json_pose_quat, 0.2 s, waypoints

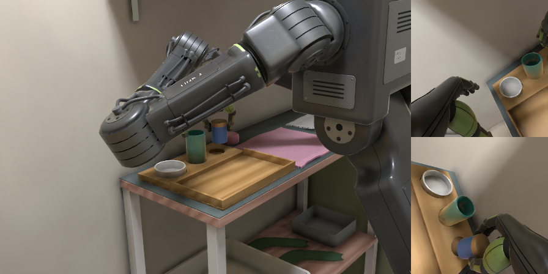R 489 -87 97, 13 -20 -97, 86 52 1, 38, tips 15 19 124, 25 73 126, 6 72 125, -10 43 56, -22 41 51. L 417 183 177, 0 0 -100, -100 0 0, 96, tips 15 12 123, 21 -106 124, 4 -106 125, -13 -107 122, -28 -104 102. Base. Camera -428 955 544, 65 -69 -33, -74 -67 -4
{"right": {"position": [0.489, -0.087, 0.097], "rotation": [0.104, 0.489, 0.864, -0.054], "gripper": 0.038, "thumb": [0.015, 0.019, 0.124], "index": [0.025, 0.073, 0.126], "middle": [0.006, 0.072, 0.125], "ring": [-0.010, 0.043, 0.056], "little": [-0.022, 0.041, 0.051]}, "left": {"position": [0.417, 0.183, 0.177], "rotation": [0.001, 0.707, -0.707, 0.000], "gripper": 0.096, "thumb": [0.015, 0.012, 0.123], "index": [0.021, -0.106, 0.124], "middle": [0.004, -0.106, 0.125], "ring": [-0.013, -0.107, 0.122], "little": [-0.028, -0.104, 0.102]}, "base": [0.000, 0.000, 0.000]}

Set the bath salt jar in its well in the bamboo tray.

{"right": {"position": [0.496, -0.081, 0.084], "rotation": [0.104, 0.498, 0.859, -0.056], "gripper": 0.023, "thumb": [0.017, 0.041, 0.119], "index": [0.023, 0.061, 0.123], "middle": [0.006, 0.062, 0.122], "ring": [-0.010, 0.044, 0.056], "little": [-0.021, 0.041, 0.051]}}
